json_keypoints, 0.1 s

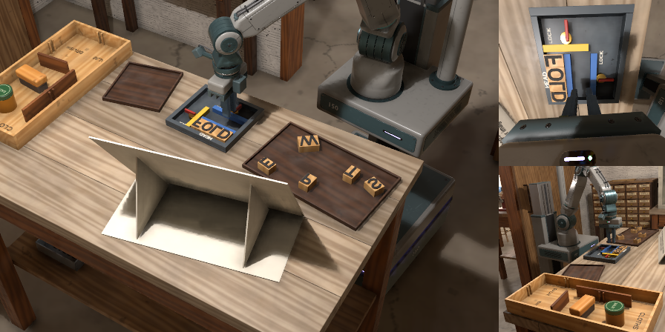R 512 -166 62, 0 0 -100, -99 -15 0, 16. Camera 1511 743 1224, -54 -45 -71, -63 77 -2
{"arm": {"points": [512.1, -166.8, 182.5, 530.1, -163.8, 62.5, 494.7, -169.1, 62.4]}}

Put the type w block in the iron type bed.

{"arm": {"points": [497.6, -118.1, 202.4, 533.1, -106.9, 82.5, 462.6, -128.5, 82.3]}}
